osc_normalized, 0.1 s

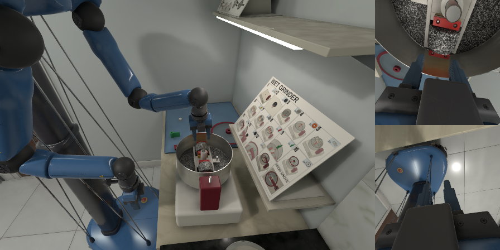R 205 -217 74, -1 0 -100, 0 -100 0, 26. L 505 -11 234, 8 13 -99, -100 4 -8, 51. Base. Camera 409 -620 758, 4 80 -59, 100 -8 -4

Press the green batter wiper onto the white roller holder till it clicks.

[0.000, 0.000, 0.000, 0.000, 0.000, 0.000, 0.46, -0.044, 0.038, 0.083, -0.047, -0.064, 0.039, -0.09, 0.000, 0.000, 0.000]
